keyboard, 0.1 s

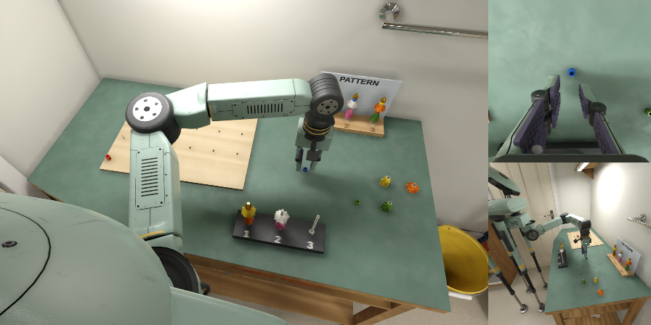R 158 678 472, -1 100 0, 98 1 -22, 26. Base. Camera 738, -2 82 57, 100 2 0

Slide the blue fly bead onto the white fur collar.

> d2 f6 w4
